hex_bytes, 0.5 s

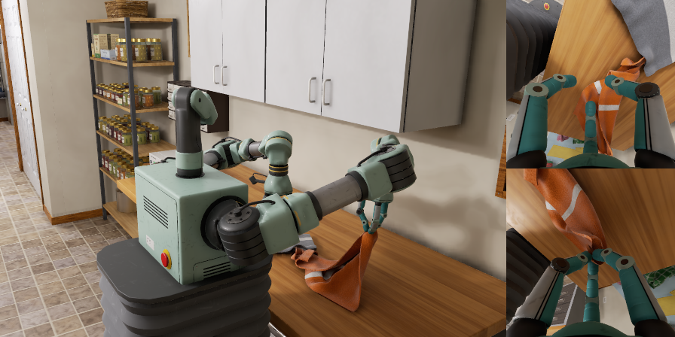R 347 555 1304, -14 99 -2, 83 10 -55, 3, tips 0 -6 148, 10 6 148, -7 9 147. L 80 567 1397, 0 100 0, -2 0 100, 49, tips 0 33 147, 28 -16 146, -28 -16 147. Base. Camera 765, 0 28 96, 100 -1 0

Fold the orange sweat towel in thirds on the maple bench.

AAB90A9B181589BB69D3080080080080080080080080080075862B8877FA8035EBA60800800800800800800800800800800800800
